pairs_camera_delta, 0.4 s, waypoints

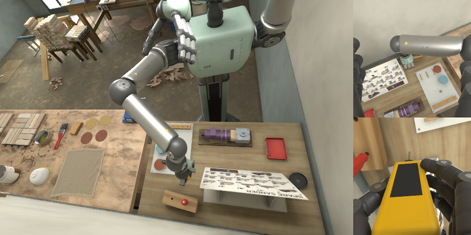R 49 268 837, 22 46 86, 25 -88 41, 35, tips 0 -31 144, 23 20 146, 0 22 146, -23 19 145. L -31 -176 473, -21 95 23, -78 -31 54, 126, tips 0 76 145, 23 -74 147, 0 -74 147, -23 -74 147. Base. Camera 1087, -21 -48 -85

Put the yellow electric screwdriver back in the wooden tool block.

R: position x=-108 y=+92 z=-15 rotation rx=-0.3 ry=+0.5 rz=+1.0 grip=-15 thumb thumb_x=+0 thumb_y=+35 thumb_z=-15 index index_x=+0 index_y=-16 index_z=-6 middle middle_x=+0 middle_y=-20 middle_z=-7 ring ring_x=+0 ring_y=-20 ring_z=-8 | L: position x=+0 y=+0 z=+0 | base forward=+0 left=+0 turn_left=+0.0
